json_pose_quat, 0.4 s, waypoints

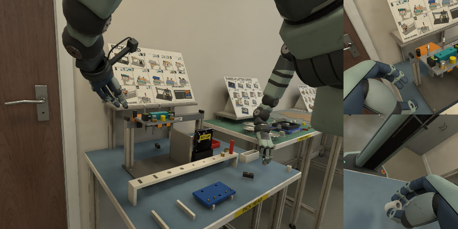R 360 -216 61, 0 -1 -100, -72 69 -1, 10, tips 13 29 104, 20 51 105, 5 51 105, -8 35 47. L 477 374 313, -1 -57 -82, -100 0 1, 30, tips 12 -18 104, 20 -61 105, 6 -61 105, -9 -34 55. Base. Camera -25 575 401, 79 -58 -21, -58 -81 5
{"right": {"position": [0.360, -0.216, 0.061], "rotation": [0.000, -0.391, 0.920, -0.004], "gripper": 0.010, "thumb": [0.013, 0.029, 0.104], "index": [0.020, 0.051, 0.105], "middle": [0.005, 0.051, 0.105], "ring": [-0.008, 0.035, 0.047]}, "left": {"position": [0.477, 0.374, 0.313], "rotation": [0.216, 0.675, -0.673, 0.210], "gripper": 0.030, "thumb": [0.012, -0.018, 0.104], "index": [0.020, -0.061, 0.105], "middle": [0.006, -0.061, 0.105], "ring": [-0.009, -0.034, 0.055]}, "base": [0.000, 0.000, 0.000]}

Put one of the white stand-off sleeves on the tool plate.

{"right": {"position": [0.407, -0.145, 0.115], "rotation": [-0.003, -0.246, 0.969, -0.001], "gripper": 0.000, "thumb": [0.014, 0.039, 0.101], "index": [0.019, 0.045, 0.103], "middle": [0.005, 0.045, 0.103], "ring": [-0.009, 0.036, 0.047]}, "left": {"position": [0.477, 0.375, 0.312], "gripper": 0.031}}
